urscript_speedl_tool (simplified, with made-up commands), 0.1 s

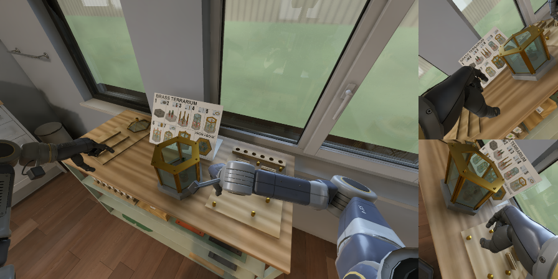R 24 507 317, 0 100 0, -27 0 96, 17, tips 15 23 124, 15 67 125, 6 43 74, -10 40 66, -22 39 60. L -411 448 399, 22 94 26, -60 34 -73, 51, tips 15 -2 124, 15 -92 125, 6 -44 74, -10 -40 66, -21 -39 60. Base. Camera 650, 0 65 76, 100 0 0

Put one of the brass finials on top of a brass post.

right: speedl(in_tool([0.002, -0.001, 0.176, 0.00, 0.00, 0.00]), a=5)
right: rq_move(229)
right: set_thumb([0.000, 0.037, -0.003])
right: set_index([0.011, -0.035, -0.003])
right: set_middle([0.001, -0.001, -0.022])
right: set_ring([0.000, -0.001, -0.012])
right: set_little([0.008, 0.011, -0.020])
left: speedl(in_tool([0.000, 0.000, 0.000, 0.00, 0.00, 0.00]), a=5)
left: rq_move(120)
left: set_thumb([0.000, 0.000, 0.000])
left: set_index([0.000, 0.000, 0.000])
left: set_middle([0.000, 0.000, 0.000])
left: set_ring([0.000, 0.000, 0.000])
left: set_little([0.000, 0.000, 0.000])
set_base([0.000, 0.000, 0.00])
